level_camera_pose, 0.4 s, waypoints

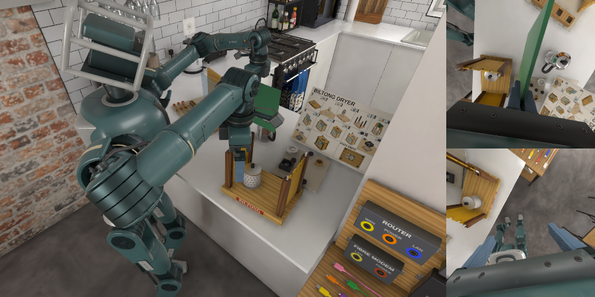R 34 461 496, 0 100 0, 4 0 -100, 110. L 128 522 965, 0 100 1, 66 -1 75, 4. Base. Camera 899, 0 65 76, 100 0 0
R508615374500600500504500400110 L532630491500600501566499575004 B500500500

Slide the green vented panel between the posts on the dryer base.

L549621459500600501560500580000
